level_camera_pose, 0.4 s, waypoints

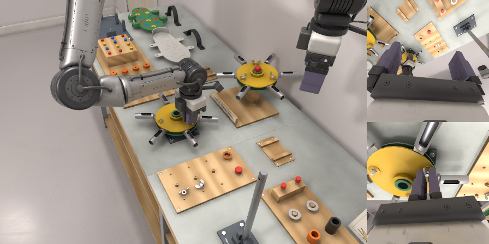R 24 685 755, 0 100 -1, 60 0 -80, 8. L 281 382 566, 0 100 0, -37 0 -93, 94. Base. Camera 756, 0 68 73, 100 0 0
R506671439500600499560500420008 L570595392500600500463500407094 B500500500

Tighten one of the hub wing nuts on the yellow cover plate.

R506671439500600499501499400009 L570595391500600499462499407094
